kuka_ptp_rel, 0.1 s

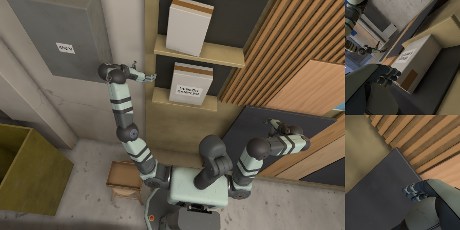R joints 162 -10 -73 107 -71 -30 -8, 397 -384 1243, 0 1 -100, 100 4 0, 81, tips 13 -10 103, 18 89 104, 3 90 105, -11 90 102. L joints 162 31 32 34 69 -97 148, 489 340 1472, 92 -29 -26, 37 86 36, 81, tips 12 16 100, 18 -93 101, 3 -94 102, -10 -95 99. Torso joints 756. Camera -154 218 2170, 51 -5 -86, 10 -99 12

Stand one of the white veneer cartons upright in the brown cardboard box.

L: PTP_REL {A1 -0.20, A2 0.16, A3 1.48, A4 -0.02, A5 -0.19, A6 1.99, A7 -3.33}
L: SET_thumb({thumb_x 0.0, thumb_y -3.6, thumb_z 1.7})
